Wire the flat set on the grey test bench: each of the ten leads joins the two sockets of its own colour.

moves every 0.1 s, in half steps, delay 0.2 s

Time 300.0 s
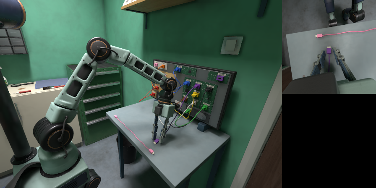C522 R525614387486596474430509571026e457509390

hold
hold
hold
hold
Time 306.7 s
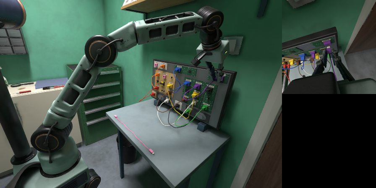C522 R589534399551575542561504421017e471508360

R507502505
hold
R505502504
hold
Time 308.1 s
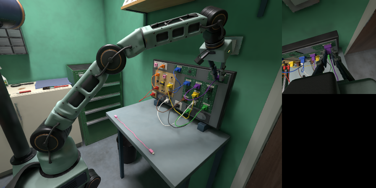C522 R592534401550576542561504421017e476512361

R496500499
R494500498
hold
hold
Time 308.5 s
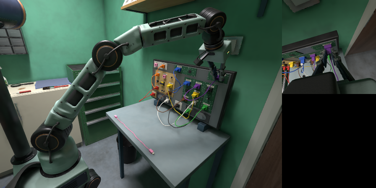C522 R592534401551574543561504421017e473510361

R498500499499500502512
R500500500
R502500501500500500500
hold
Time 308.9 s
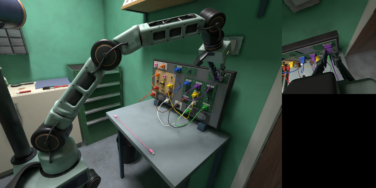C522 R592534401551574543561504421025e474510361

hold
hold
hold
R485478488
R469456475
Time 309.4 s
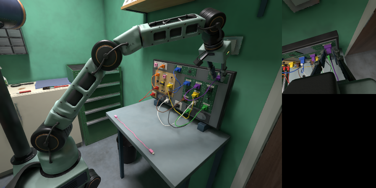C522 R592534401551574543561504421029e474510361

R453436461500504500500
R449436453500510500496
R451458437498520499500
R457490422498530499500
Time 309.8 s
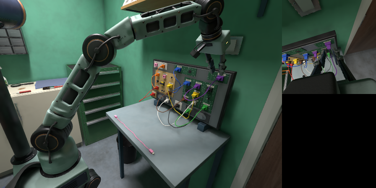C522 R583522393553574541558504419029e466504358

R471524425498536499500
R482548433498536499500
R489564449496536500500
R490570458496536500500
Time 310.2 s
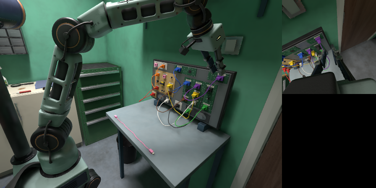C522 R576526377562574526536503407025e448496356

R489570466496536499500
R488572470498538499500
R485570477498538499500
R483570483496538499500
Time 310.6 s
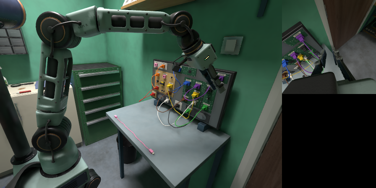C522 R574541369567574507509501400025e440494356

R479570488498538499500
R474570490498536499500
R469568491498536499500
R465566496498538499500
